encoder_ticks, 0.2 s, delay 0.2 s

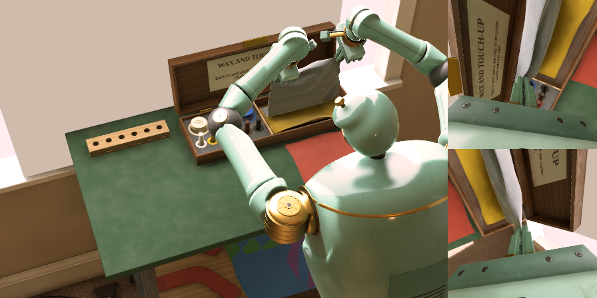R joints 115 29 -63 91 121 -134 14, 654 -157 1000, 45 0 -90, 90 0 45, 3. L joints 117 13 -69 82 115 -129 19, 656 46 980, 44 1 -90, -90 1 -44, 2. Torso joints 130. Base. Camera -755 707 2272, 66 -23 -72, -34 -94 -2
3361,2379,1331,3083,3419,529,2212,3,3383,2195,1258,2978,3357,580,2260,2,130,0,0,2048

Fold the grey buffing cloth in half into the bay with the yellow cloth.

3347,2416,1298,3157,3469,539,2260,3,3359,2220,1241,3045,3408,570,2320,5,130,0,0,2048
